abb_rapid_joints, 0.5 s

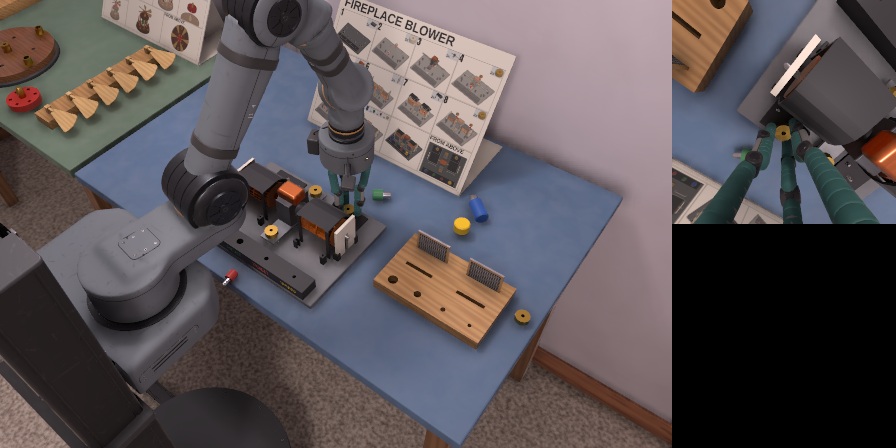R joints 7 6 24 131 -7 30 -103, 484 -79 40, -1 0 -100, -99 13 1, 24. Torso joints 685. Base. Camera -143 -593 940, 49 43 -76, 63 -78 -3
MoveAbsJ [7.1,5.6,23.6,131.3,-7.2,29.6,-103.0], vmax, fine, tool0;
g_MoveTo 24.5;
Set_torso [684.7];
Set_base [0.0,0.0,0.0];

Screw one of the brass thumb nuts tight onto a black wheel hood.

MoveAbsJ [-1.5,19.1,24.5,129.8,-7.9,30.4,-47.0], vmax, fine, tool0;
g_MoveTo 13.3;
Set_base [0.0,-0.1,0.0];
